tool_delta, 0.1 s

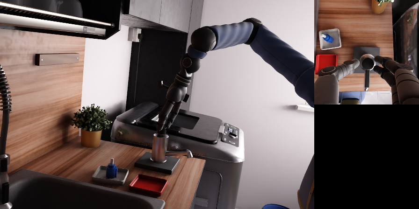R 58 319 1254, -28 95 10, 30 -1 95, 40, tips 0 -32 176, 15 30 178, -15 30 178. Camera 490, 2 19 98, 99 -11 0

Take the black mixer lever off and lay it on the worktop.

R496500511500500500493t500506499i500495499m500495499
